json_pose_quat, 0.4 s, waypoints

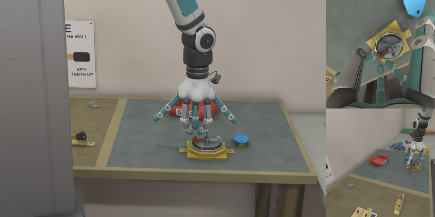R 225 -481 71, 0 0 -100, -97 24 0, 24, tips 0 -20 146, 109 -35 133, 12 16 146, -12 17 146, -110 -36 131. Camera -1098 -96 647, 91 -20 -35, -21 -98 1
{"arm": {"position": [0.225, -0.481, 0.071], "rotation": [0.001, -0.615, 0.789, 0.001], "gripper": 0.024, "thumb": [0.000, -0.020, 0.146], "index": [0.109, -0.035, 0.133], "middle": [0.012, 0.016, 0.146], "ring": [-0.012, 0.017, 0.146], "little": [-0.110, -0.036, 0.131]}}

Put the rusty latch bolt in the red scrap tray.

{"arm": {"position": [0.225, -0.481, 0.047], "rotation": [0.000, -0.609, 0.793, -0.001], "gripper": 0.027, "thumb": [0.000, -0.022, 0.146], "index": [0.113, -0.036, 0.129], "middle": [0.013, 0.017, 0.146], "little": [-0.113, -0.037, 0.129]}}
